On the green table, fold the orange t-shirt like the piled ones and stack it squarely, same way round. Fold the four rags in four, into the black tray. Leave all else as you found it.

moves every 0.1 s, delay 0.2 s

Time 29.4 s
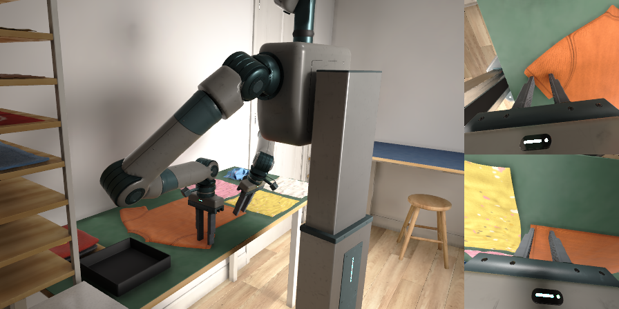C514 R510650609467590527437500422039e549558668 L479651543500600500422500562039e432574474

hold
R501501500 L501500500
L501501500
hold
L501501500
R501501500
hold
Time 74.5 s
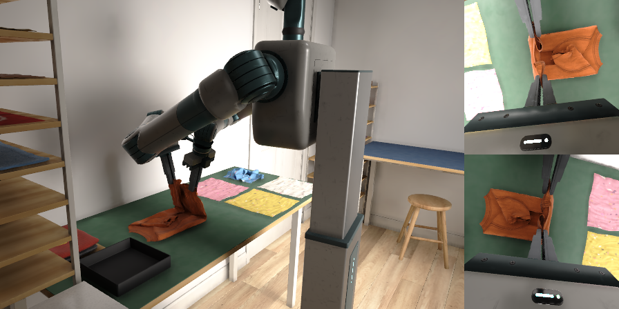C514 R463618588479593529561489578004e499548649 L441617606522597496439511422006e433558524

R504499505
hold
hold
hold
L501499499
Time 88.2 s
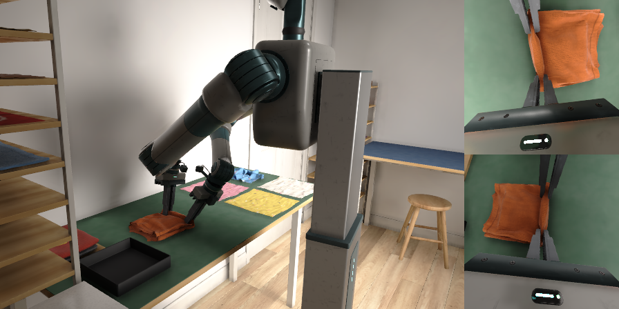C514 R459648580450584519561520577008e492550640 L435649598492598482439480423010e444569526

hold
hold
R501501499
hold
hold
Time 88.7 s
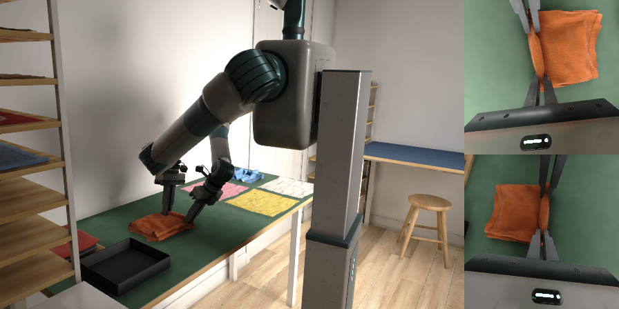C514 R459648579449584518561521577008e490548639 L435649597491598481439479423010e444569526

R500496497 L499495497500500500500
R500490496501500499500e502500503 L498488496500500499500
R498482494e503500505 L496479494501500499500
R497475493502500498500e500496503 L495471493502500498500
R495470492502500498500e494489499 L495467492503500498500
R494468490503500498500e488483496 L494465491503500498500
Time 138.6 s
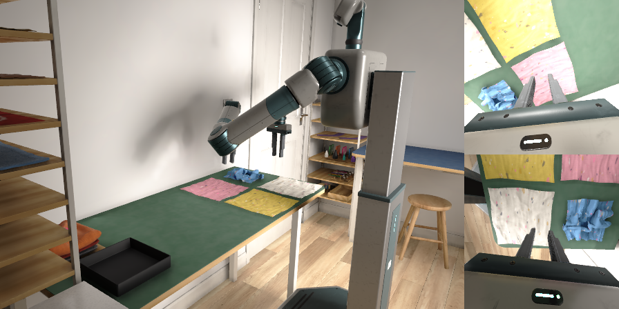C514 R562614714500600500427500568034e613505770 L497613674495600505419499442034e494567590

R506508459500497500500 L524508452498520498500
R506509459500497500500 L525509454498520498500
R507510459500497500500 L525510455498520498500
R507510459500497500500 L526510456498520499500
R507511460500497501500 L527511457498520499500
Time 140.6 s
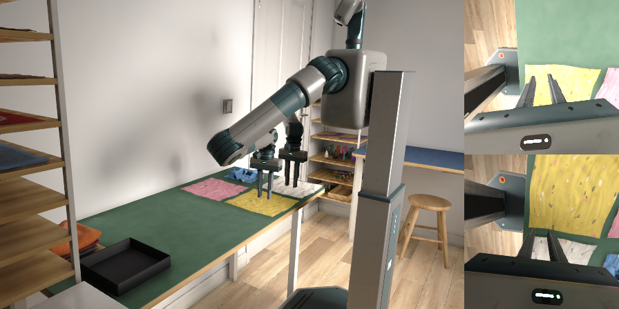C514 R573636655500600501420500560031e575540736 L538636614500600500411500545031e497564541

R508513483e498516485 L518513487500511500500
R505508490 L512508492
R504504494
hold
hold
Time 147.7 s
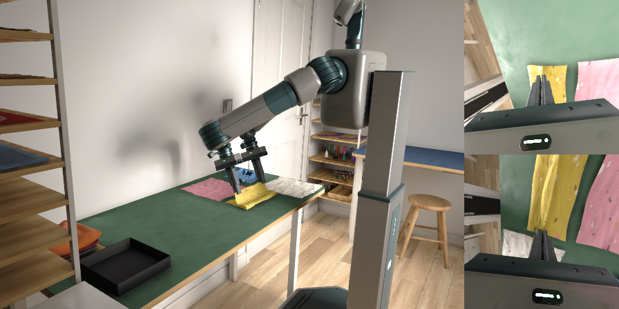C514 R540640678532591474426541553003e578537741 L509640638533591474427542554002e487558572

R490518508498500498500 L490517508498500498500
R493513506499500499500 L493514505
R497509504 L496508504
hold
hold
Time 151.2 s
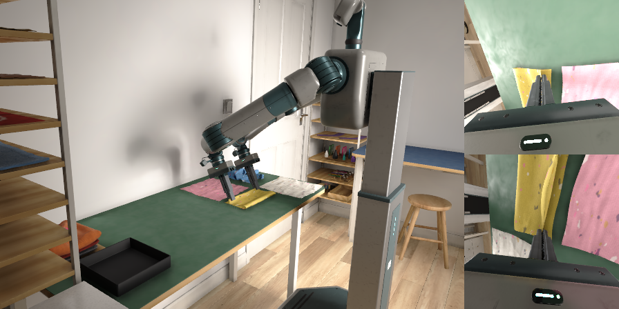C514 R534649683536588471428547552003e576546734 L503649642537588471429547552002e490562582

R502499500510500513510 L503499499509500512509
R502499499510500513500 L503499500510500513500
R501500500510500513500 L502500500510500513500
R498501502510500514500 L498501502511500514500
R494502505511500515500 L494502505511500515500
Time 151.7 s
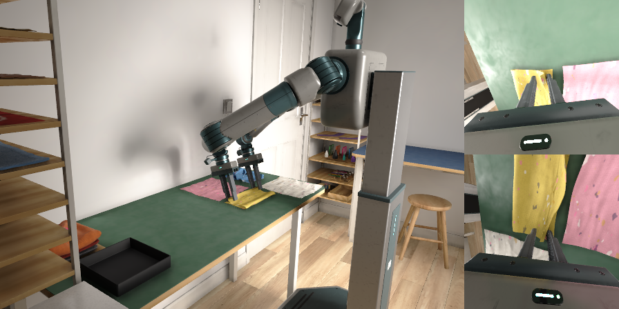C514 R535649683525595481423532556028e576540738 L503649642526595480424532556027e488560574

R490503508511500516500 L490503508512500516500
R487502509510500516500 L487502511511500515500
R483501512508500513500 L484501513509500513500
R481499513506500510500 L481500515507500510500
R480499514505500507500 L481499515505500507500
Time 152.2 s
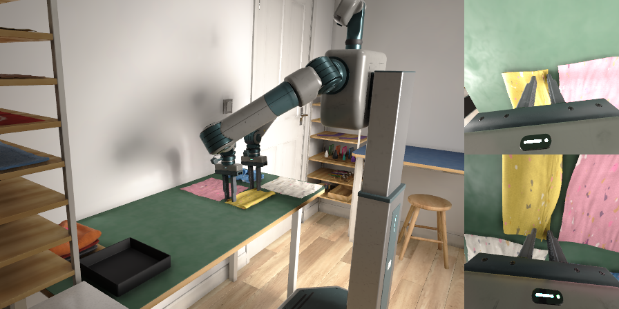C514 R532650685507600495420508559028e576535739 L501650644507600495420508559027e489560566

R482497514504500506500 L482497514504500505500
R486494511 L486493511
R491488508501500502500 L491488508
R495481505500500500500e498486503 L494480505500500500500
R498476503e498483504 L497475503
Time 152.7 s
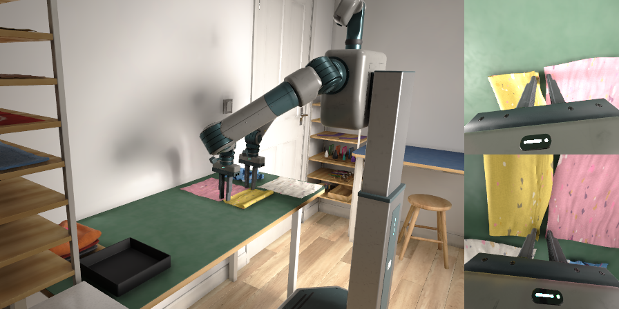C514 R525650690496600502419496559028e575534739 L494650649497600502420496559027e489560566

R499479501e498485503 L499479501
Re499491502 L500487500
hold
hold
hold
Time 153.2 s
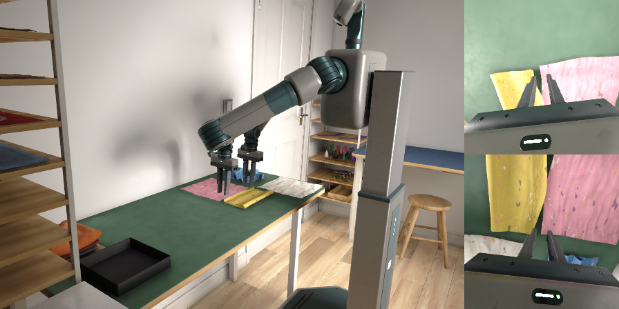C514 R523643691496600502419496559028e575528740 L492643650497600502420496559027e487557566

hold
R503497500499496500500 L500496495500496500500
R504496499499491499500 L497493489500492500503
R507493498499485499500 L494490480499485499500
R509491497500480499503 L491487473499480499500
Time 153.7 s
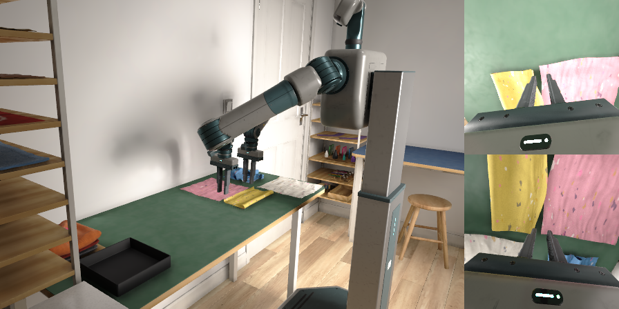C514 R523643691497600502418496558028e574528741 L491643650497600502419497558027e487557566

R510490497500477499500 L488485468499477499503
R511489496500475499500 L488484465500475499505
R511490496500475499500 L488484464500475499500
R511491495500475499500 L488484464500475499500
R511492495500475499500 L488485464499475499500
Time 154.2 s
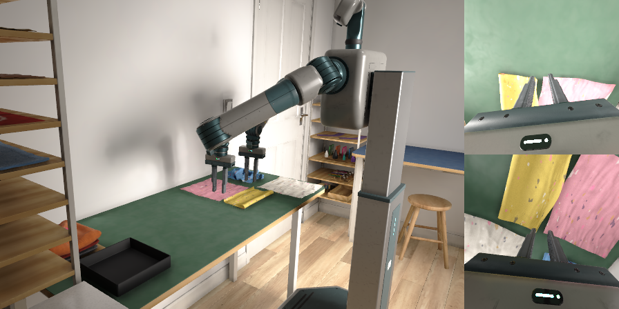C514 R526640690498600501406498534031e575524742 L487638639498600501406498534035e486554557

R511493495499475499503 L487485464499474499504
R512495494499474499500e496490498 L488486464499474499500
R512496494499474499500e495491497 L488487463499474499500e504484470
R512497493500474499500e495492496 L488487463500475499500
R511498492500475499500 L488488463500475499503
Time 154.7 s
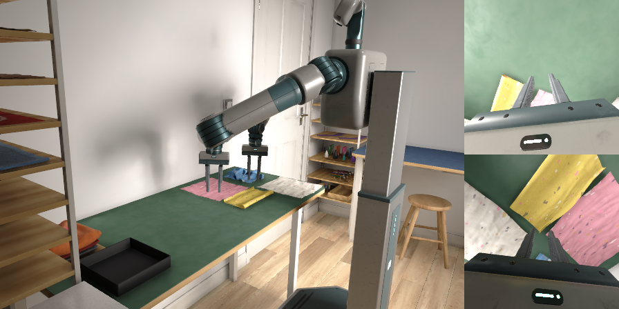C514 R530637688499600499400499501034e574521742 L482633626499600500400499501039e488550544

R512499492500475499500 L488488463500475500500
R512500492500475500500 L488489463500475500500
R512499492500475500500 L488489463500474500500
R513500491500474500500e498503497 L488490462500474500504
R512500491500474500500 L488489462500474500500
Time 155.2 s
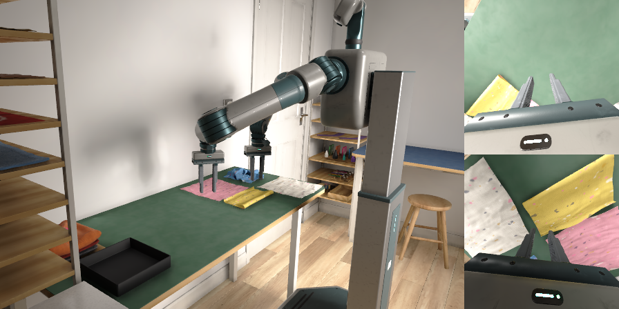C514 R534637684500600499406500467034e573518741 L476628612500600500405500468042e490543531

R513501491500474500500 L488490461499475500500
R513501491500475500500e500508498 L488490461499475500500
R513501491500475500500e503512501 L488491462500475500503
R512502491500477500500e503512501 L490493465500477500500
R511502491500480500500 L491493469500479500500
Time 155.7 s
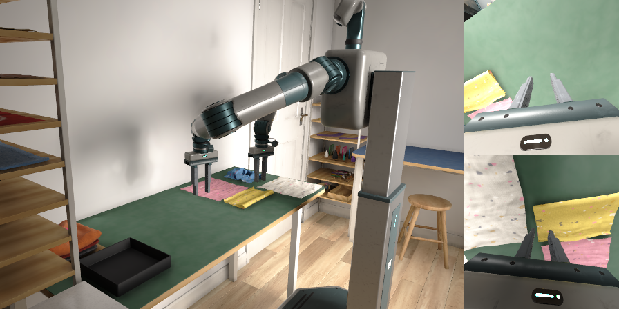C514 R538637681500600499422500438034e572518740 L471625597500600500421500438049e494537519

R509501493500484500500 L493494474500484500500
R507501495500487500500 L494496480500487500500
L497497488
R503500498 L499498494
L501498498
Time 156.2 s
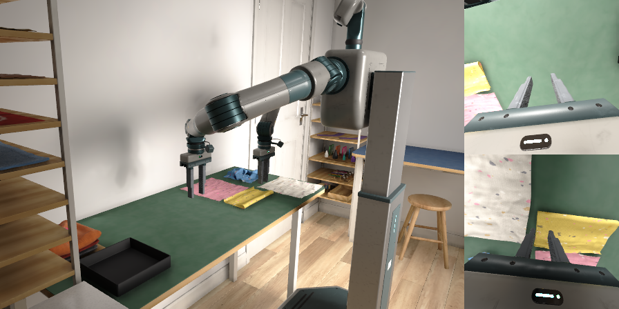C514 R541638678501600499439500421034e572521740 L467623586501600500439501421049e497531511

hold
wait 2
R501503502
R500507503499500501500
R499513505
R498518506499500502503
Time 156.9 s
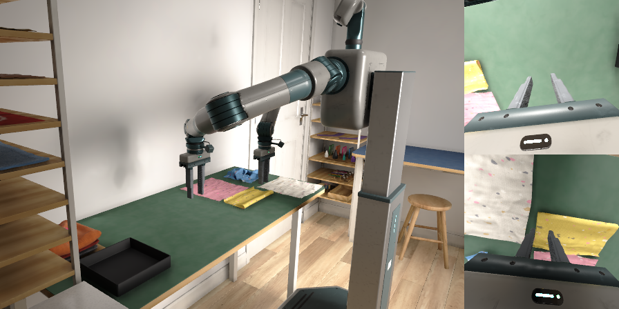C514 R541639678501600499441500419034e572521740 L466623585501600500441501420049e498530510

R498522506498500502500e510524504
R498523505498501502500e515530507
R499522503e514530505
R500519502
R501515500500500501500
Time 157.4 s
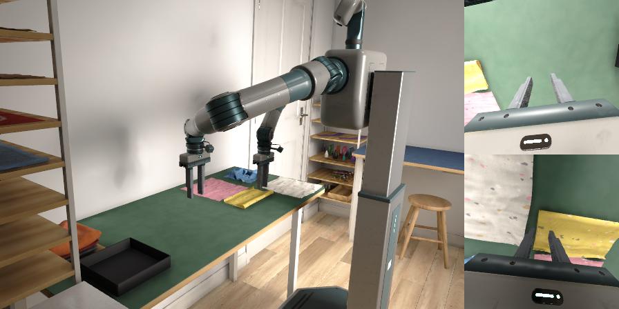C514 R540646680499600497441497419037e575528741 L466623585501600500441501420049e498530510

R501512500
hold
hold
hold
hold
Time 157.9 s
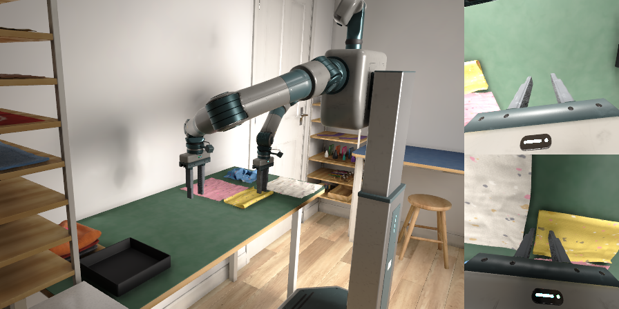C514 R540652680498600497441497420037e577534741 L466623585501600500441501420049e498530510

R501500499500500500494
R500500498500500500489
R499500497
R499500496500500500494
R498500496
R498500496500500501495
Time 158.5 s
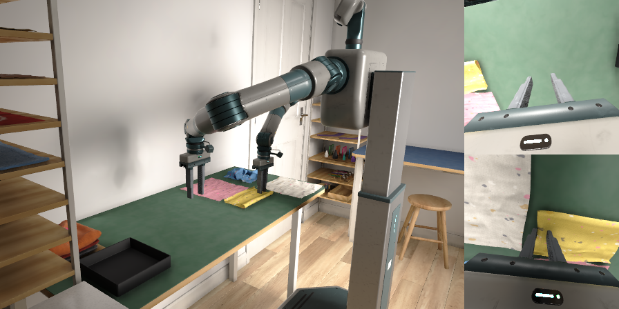C514 R540652679498600497441497420026e577535741 L466623585501600500441501420049e498530510

R498500495
R498500495500500501495
R498500495
R498500495500500500495
R498500495500500500495
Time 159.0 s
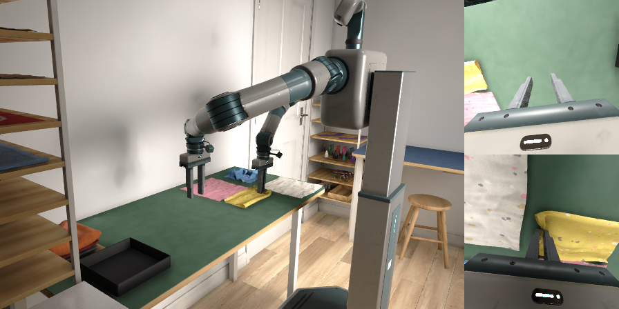C514 R539652678497600497441496420010e576535739 L466623585501600500441501420049e498530510

R498500495
hold
hold
hold
hold
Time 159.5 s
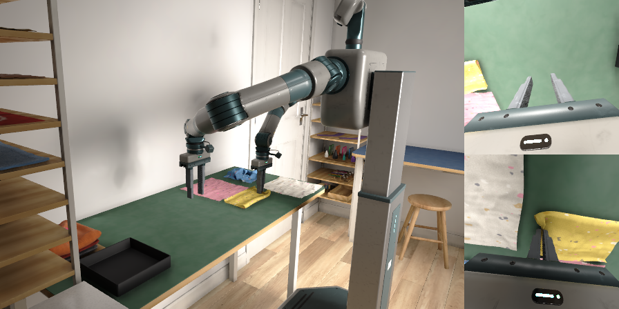C514 R538652677498600497441497420006e575535738 L466623585501600500441501420049e498530510

R499496497
R498491495
R495484491500500500500
R493479489501500499490
R492476487
R491475485502500498500
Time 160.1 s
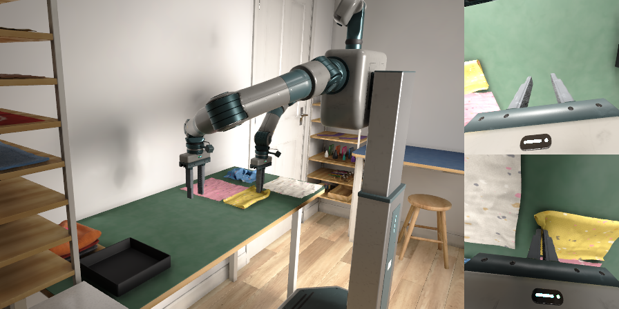C514 R536649675498600497441496420006e574534738 L466623585501600500441501420049e498530510

R490475484502500498500
R489476483503500498500
R488478482503500498500
R488480481504500498500
R488482479504500497500
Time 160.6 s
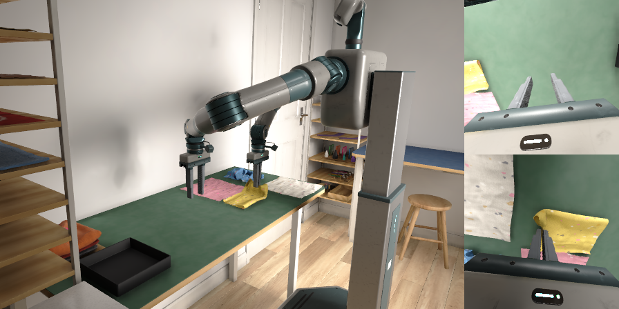C514 R532640669500600500441500420005e569529733 L466623585501600500441501420049e498530510

R487484478504500497500
R486486478505500497500
R485489477505500497500
R485494477505500497500
R485499477505500497500
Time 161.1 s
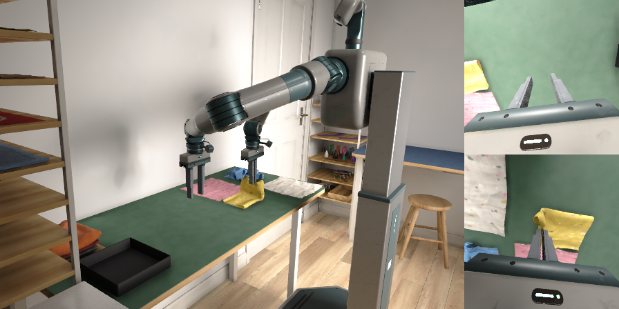C514 R526634661504600505441507420005e561525724 L466623585501600500441501420049e498530510

R485504476505500497500
R485507477505500498500
R485510477504500498500e490518461
R486512479504500498500e494525463
R487514479503500498500e497528465
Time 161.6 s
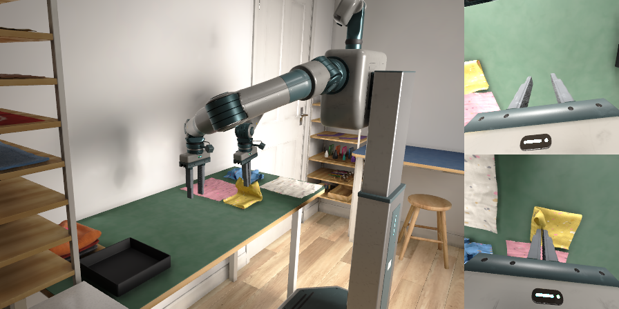C514 R520634652509599512441514420005e555527709 L466623585501600500441501420049e498530510

R487515480503500498500e500530466
R488517481503500499500e502532466
R489519482503500499500e502530464
R491519484e501526465
R492518486502500499500e503524468
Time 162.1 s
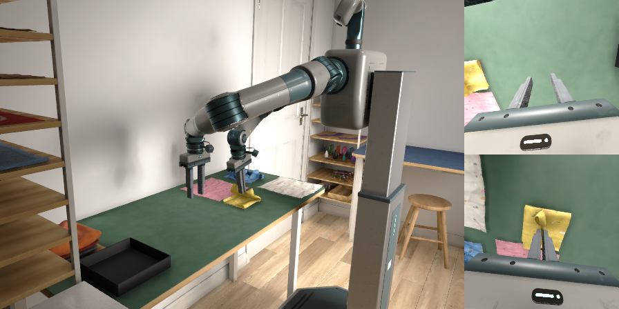C514 R514640645512598515442520421005e553536697 L466623585501600500441501420049e498530510

R494515490e504522474
R496512492e505520480
R498507496501500500500e504514486
hold
hold
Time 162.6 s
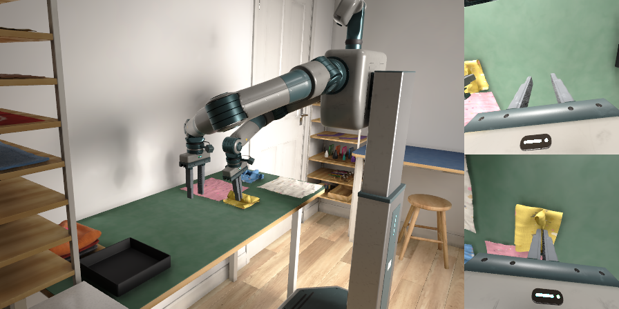C514 R511647640514598517442522422005e554545686 L466623585501600500441501420049e497530510

hold
hold
R503499502500500500510
R504498504500500500517
R505498506
R505496506
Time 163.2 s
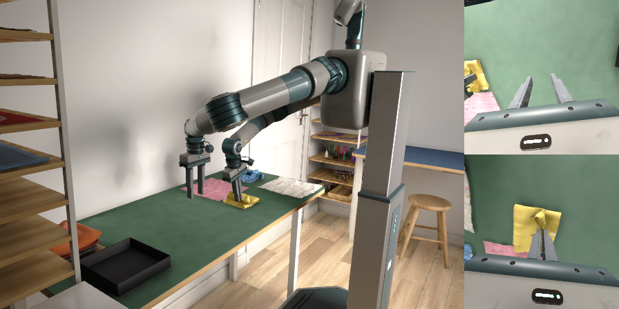C514 R510648640513597518442522422010e555547685 L466623585501600500441501420049e497530510

R504490504
R503483503
R502477501
R502476502498500502491
R506482506494500505500
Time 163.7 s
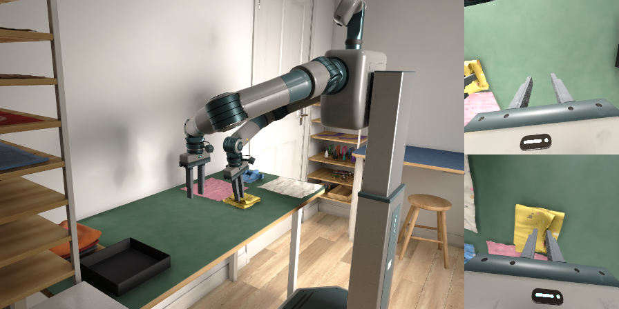C514 R511646641513597518442522422022e555546688 L466623585501600500441501420049e498530510

R510489513489500508492
R515496520485500510500
R517500524483500511500
R517508522487500509500
R515516518491500505500
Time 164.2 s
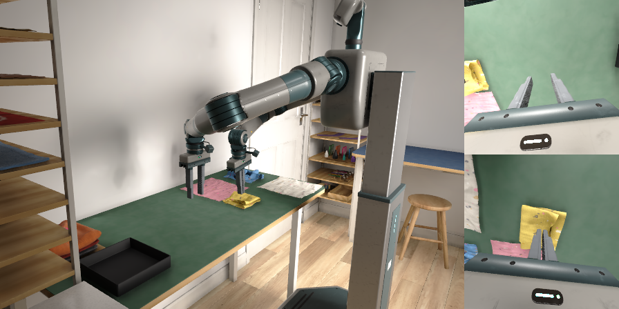C514 R513640644507599510441512420004e557542702 L466623585501600500441501420049e498530510

R511523511
R507526507
R504524503
R503519502
R502511502
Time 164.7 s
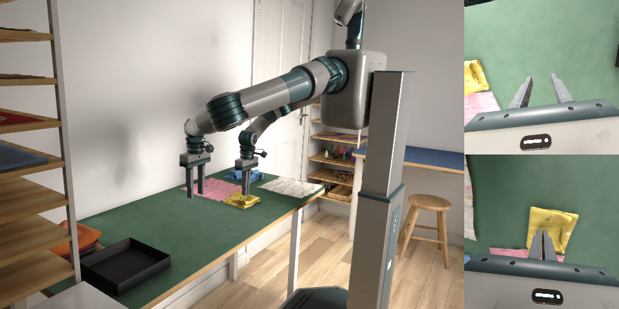C514 R518646651499600498441498420004e565546717 L466623585501600500441501420049e498530510

R501505500500500501514
R499501497
R497500494500500501521
R496499492
R495499491500500500514
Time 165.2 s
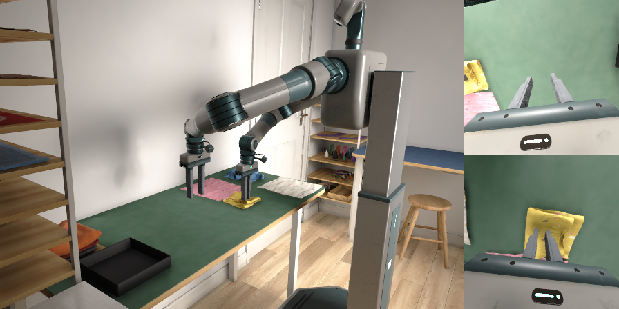C514 R519651651498600498441497420018e566549716 L466623585501600500441501420049e498530510

R495499491
R495499490500500500515
R494499490
R494499491500500500514
R494499491
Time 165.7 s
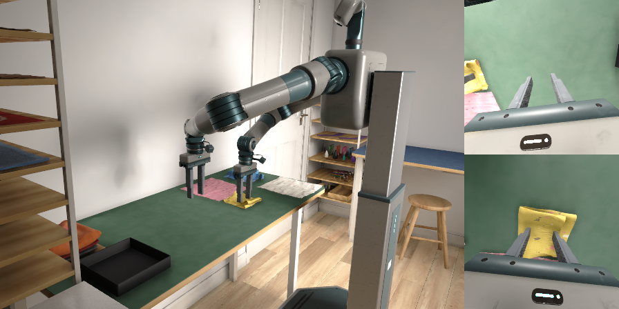C514 R516651648499600498441497420061e564550712 L466623585501600500441501420049e498530510

R494499491500500500514
R495499490
R495499490500500501514
R495498490
R495498491
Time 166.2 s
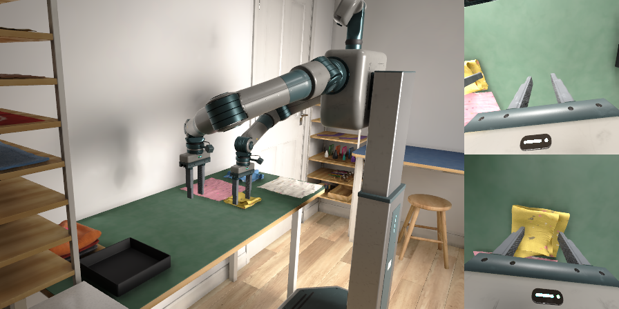C514 R514651644499600498441498420090e562550708 L466623585501600500441501420049e498530510

R496499493
R498499496500500500500
hold
hold
hold
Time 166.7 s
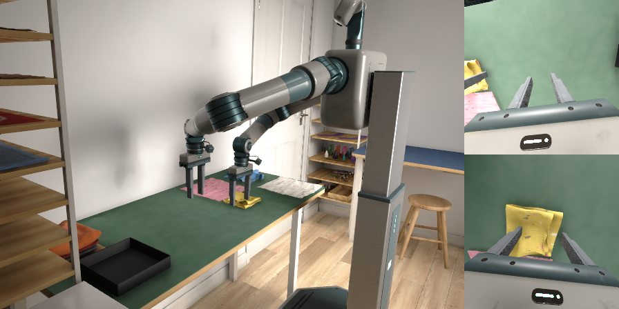C514 R511651641498600498441497420104e561550704 L466623585501600500441501420049e498530510

R502497500
R501496500
R499496498
R497497495
R496498493
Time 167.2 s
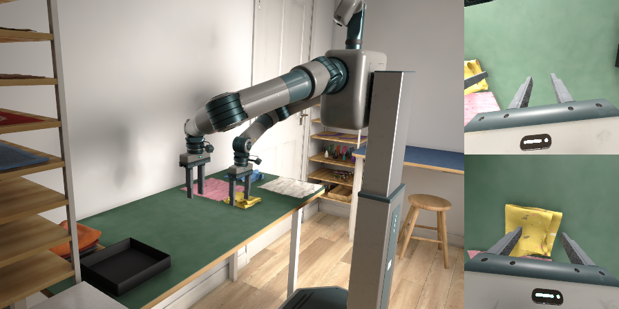C514 R511650641499600498441498420104e561550704 L466623585501600500441501420049e498530510

R495499491
R495499491
R495499491
R495499491
R495499491
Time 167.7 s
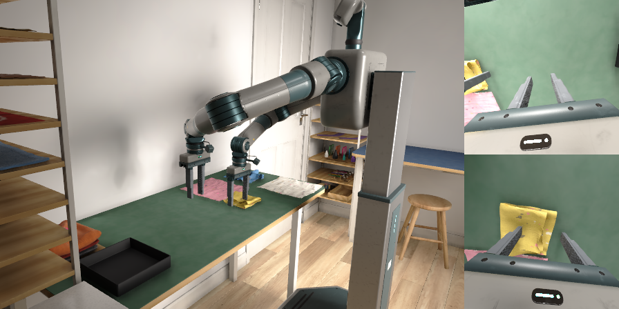C514 R509650638499600498441498420104e560550701 L466623585501600500441501420049e498530510

hold
hold
hold
hold
hold
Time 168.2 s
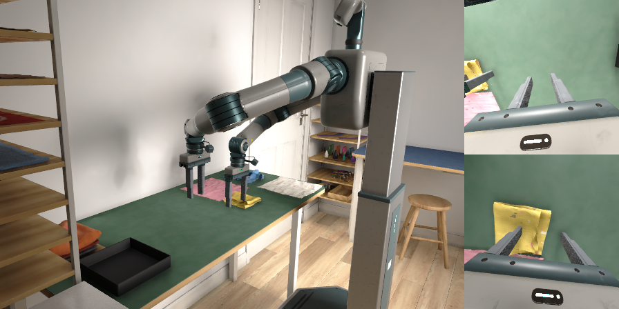C514 R507650635499600498441498420104e559550698 L466623585501600500441501420049e498530510

R501493500
R501487500500500500483
R502484501
R504485503501500499460
R508492508503500498460
R511500512504500497469
R510508511
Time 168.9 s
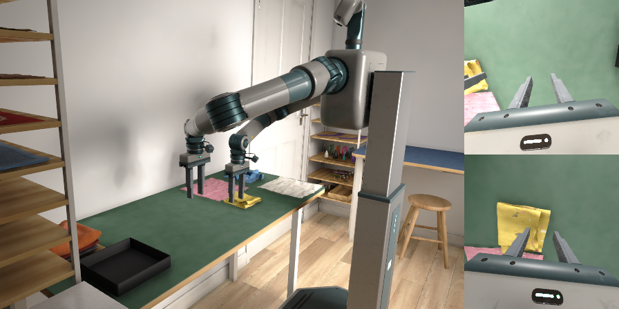C514 R508646635499600498441498420049e558548699 L466623585501600500441501420049e498530510

R507512507
R504514503
R502512502
R501508501
hold
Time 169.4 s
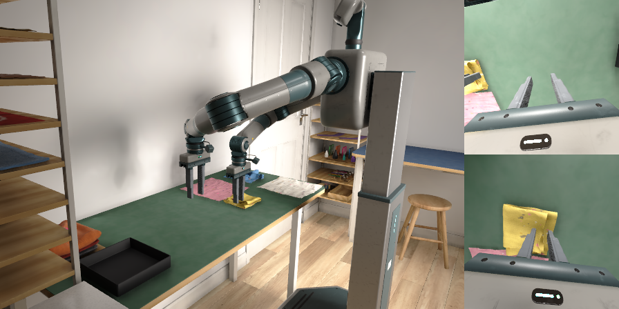C514 R510649638502600502441502420031e559549699 L466623585501600500441501420049e498530510

R502501500
R502500500
hold
hold
R502499501500500500495
R503499503500500500490
